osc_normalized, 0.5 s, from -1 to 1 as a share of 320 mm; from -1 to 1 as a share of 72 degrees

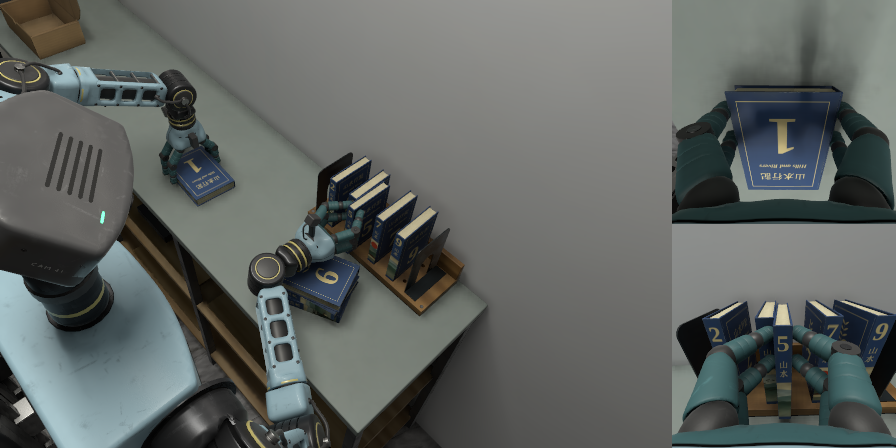R 557 51 938, 100 -2 0, -2 -100 -1, 14, tips 18 -16 130, 19 14 131, -19 14 131, -19 -16 130. L 446 487 820, 0 0 -100, 100 -6 0, 103, tips 19 59 131, 19 -60 131, -19 -60 131, -19 60 131. Base. Camera 34 -370 1748, 47 41 -78, 72 -69 7

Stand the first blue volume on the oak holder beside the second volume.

[-0.078, 0.057, -0.017, -0.001, 0.001, 0.007, 0.09, 0.000, -0.061, 0.006, 0.000, 0.072, 0.004, 0.000, 0.072, 0.004, 0.000, -0.065, 0.004, 0.001, 0.000, 0.075, 0.000, 0.001, -0.003, -0.52, 0.000, -0.095, 0.007, 0.000, 0.157, -0.011, 0.000, 0.156, -0.008, 0.000, -0.157, -0.012, 0.000, 0.000, 0.000]
